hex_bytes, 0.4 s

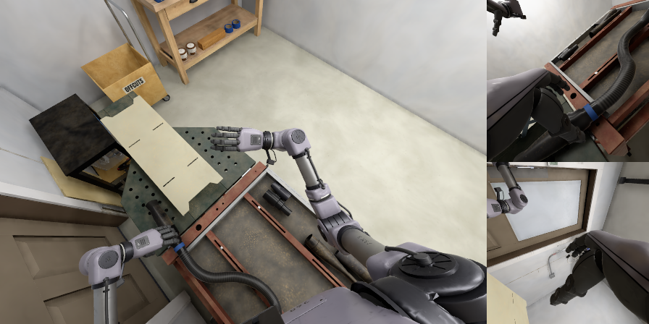R -72 550 306, -89 36 27, -45 -75 -48, 88, tips 15 -5 125, 25 98 126, 5 98 126, -15 98 122, -38 95 107. L -315 783 -29, 10 99 -4, -85 6 -53, 87, tips 15 4 124, 25 -98 125, 5 -98 125, -15 -98 122, -38 -96 106. Base. Camera 1713, 0 92 39, 100 0 0

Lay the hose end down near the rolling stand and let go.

8008008008008008001638008008008008008008008008008008008008008008008058027D380080080016B800800800800800800800800800800800800800800800800800800
